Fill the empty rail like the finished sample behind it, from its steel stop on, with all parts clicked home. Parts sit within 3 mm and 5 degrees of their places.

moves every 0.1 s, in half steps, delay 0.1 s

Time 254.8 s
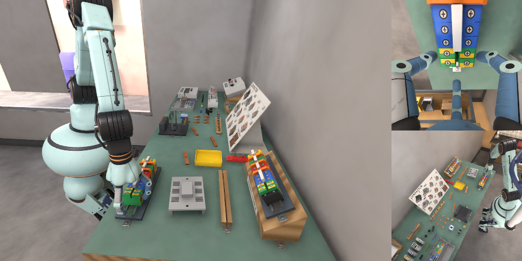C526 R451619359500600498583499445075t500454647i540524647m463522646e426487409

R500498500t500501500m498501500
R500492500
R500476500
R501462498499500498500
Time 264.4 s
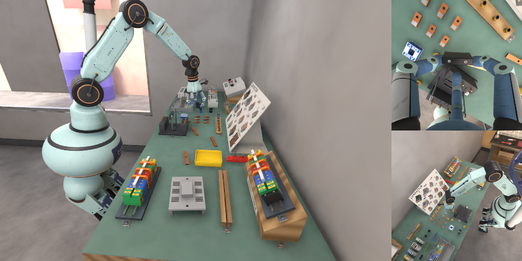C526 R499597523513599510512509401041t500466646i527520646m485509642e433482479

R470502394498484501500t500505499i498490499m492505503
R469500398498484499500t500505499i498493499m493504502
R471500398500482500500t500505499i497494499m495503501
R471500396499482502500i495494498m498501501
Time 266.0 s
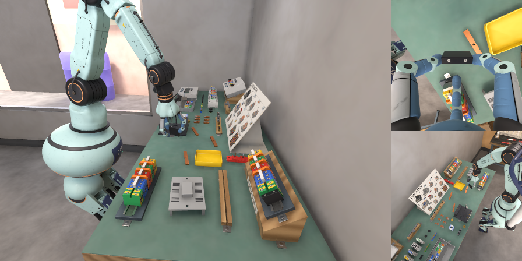C526 R473597432507598517558510419047t500466646i529519646m479512644e416470447

R472502394498484501500
R472500394498482499500t500512497i489485495m502499499
R472500394498482499500t500509498i494486497m495502502
R472500394500482500500t500507498i497488498m492504503
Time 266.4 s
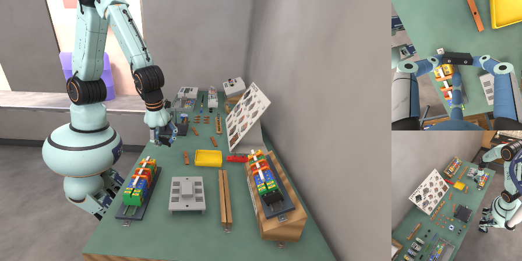C526 R466597409506598518568509427041t500466647i527520646m485509642e418472439

R472502392500482500500t500505499i498490499m492505504
R472502394499484502500t500505499i498492499m493504503
R471500396499484502500t500504499i497494499m495503502
R470500394498484499500t500504499i497495499m496502501
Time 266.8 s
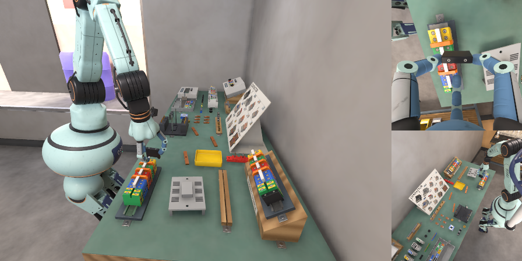C526 R460597386503598520577510437050t500465647i531519647m476514646e420476426

R470500392498482499500t500503499m497502500
R470500394500482500500t500504499m499501500
R471504396501484498500t500507498i492492497m503498498
R477516412501488498500t500511497i488490495m508495497
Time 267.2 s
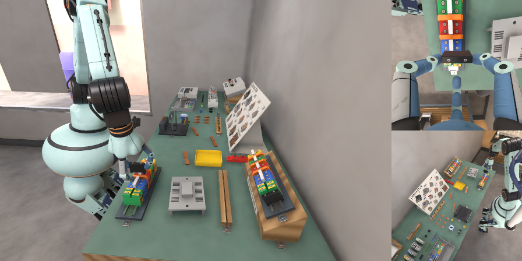C526 R453597364502598521584509447051t500465647i530519647m474515646e420482413

R482532432500490500500t500515496i482487493m513493495
R490552462t500515495i483486493m511494496
R496566484498498499500t500514496i487485494m506497498
R499566498498498499500t500510497i493485496m498501501
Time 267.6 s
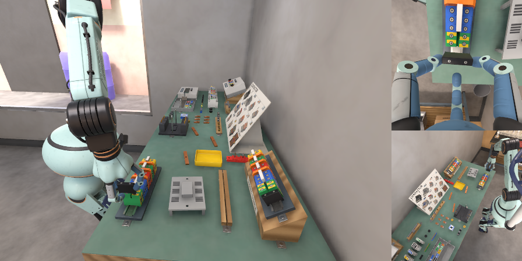C526 R450608354501598521587509451039t500467646i526521646m486508641e422490402

R500560500t500508498i497486498m493504503
R500540500t500506499i499488499m491505504
R500522500t500505499i499491499m492504503
Rt500505499i497493499m494503502
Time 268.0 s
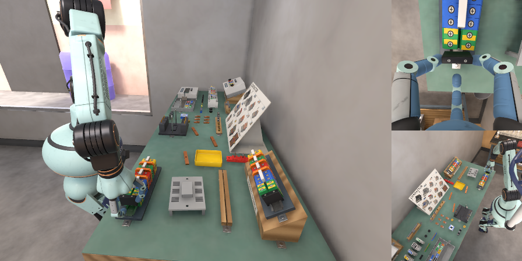C526 R450617354501598521587509452048t500465647i530519647m478513645e425495399

Rt500504499i497494499m496502501
Ri497495499m497502501
hold
R500502500500502500500i496495498
R501508502499508502500t500506498i493493497m502499499
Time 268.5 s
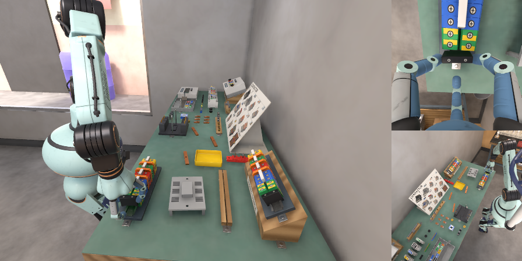C526 R450617354501598521587509451051t500465647i531519647m474515646e425495399

R501516504498514501500t500507498i492492497m503498498
R502516507t500509498i490491497m506497498
R500512508t500512497i486488495m509495497
R500512506496500501500t500515495i484486493m510494496
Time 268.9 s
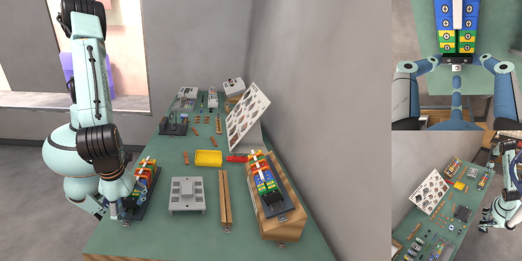C526 R450620355502598520583509446049t500465647i530519647m477513645e425495399

R501512504494500500500t500512497i488486495m505497498
Rt500509498i493487497m498501501
Rt500507498i496489498m493504503
Rt500506499i498490499m492504503
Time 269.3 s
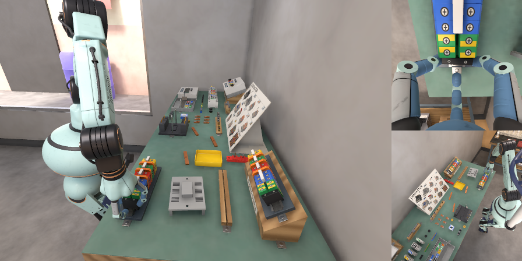C526 R450621356502599517584508446043t500466647i527520646m483510643e426495399

Rt500505499i499492499m494504502
Rt500504499i499494499m495503501
R499502502t500506499i497493499m498501501
R501500504t500509498i492490497m503498499
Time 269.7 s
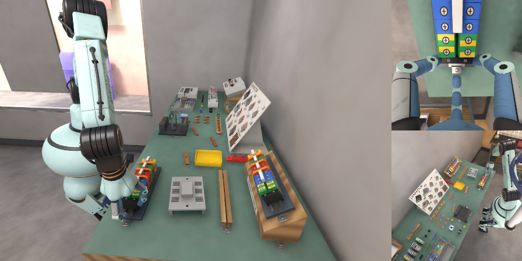C526 R450621356502599517583508446050t500465647i530519647m476514645e426495399

R501498504t500513497i486487495m509495497
R501500504t500515495i482485493m512493495
R499504502t500513496i486486494m507496497
R499506502t500509497i491487496m499501500
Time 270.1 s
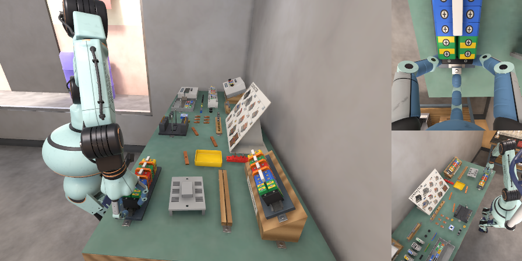C526 R450621356502599517584508446042t500467647i528520646m484509642e426494400

Rt500507499i495488498m493504503
Rt500505499i497490499m492505504
Rt500505499i498491499m493504503
Rt500504499i498493499m495503501
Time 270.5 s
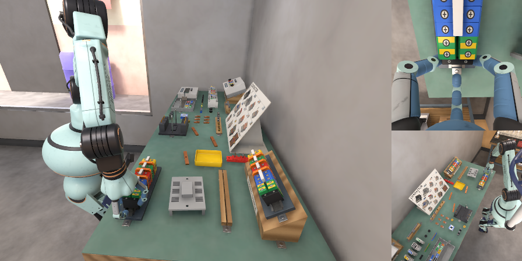C526 R450621356502599517584508446047t500466647i529520647m479512645e426494400

Rt500503499i498495499
Rt500501500i499498500m501499500
Rt500499500i500501500m502499500
Rt500497500i502501500m500500499
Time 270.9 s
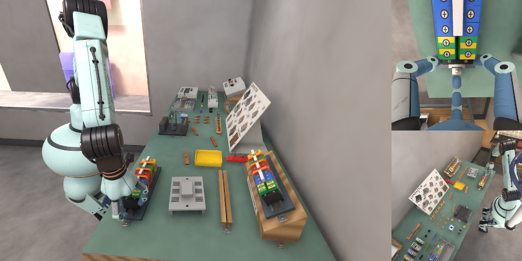C526 R450621356502599517584508446050t500465647i530520647m476514645e426494400

Rt500495500i504502500m497502500
Rt500490500i509503500m488507501
Rt500489500i507502500m488507502
Rt500495500i504500500m490506501
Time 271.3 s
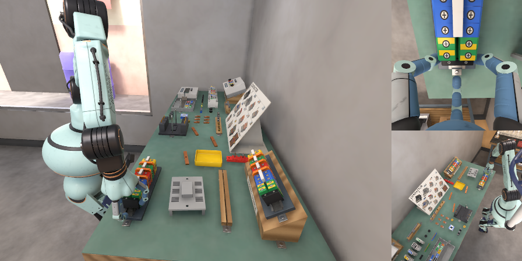C526 R450622357502599517584508446062t500458647i535523647m471517646e426495400

Rt500501500
Rt500503500m497502500
hold
R500496500
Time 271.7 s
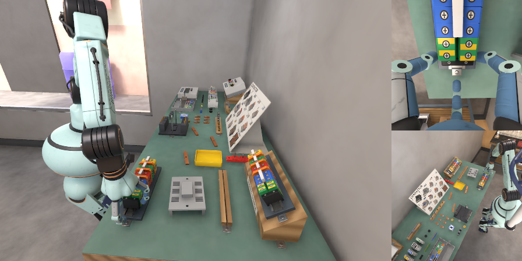C526 R450622356502599517583508445070t500457647i538522647m464521646e426495400

R500492500498500501500
R501478498494500500500
R502466499490500497500
R509466498487502496500
